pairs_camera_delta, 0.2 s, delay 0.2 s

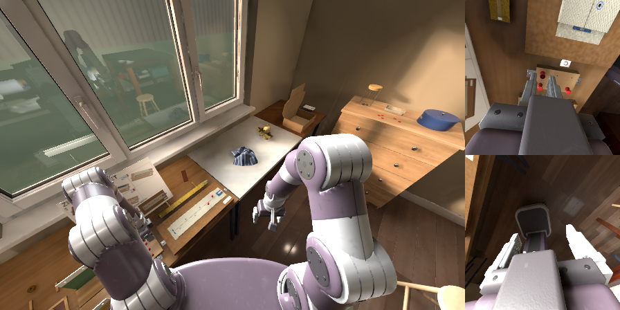R 150 277 672, 0 72 69, 100 -1 1, 94. L -421 413 788, 0 73 69, 72 48 -50, 24. Base. Camera 904, 0 -72 -69

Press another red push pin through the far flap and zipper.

R: position x=+0 y=+0 z=+0 | L: position x=+0 y=+13 z=+12 rotation rx=+0.0 ry=+0.0 rz=+0.1 | base forward=+0 left=+0 turn_left=+0.0
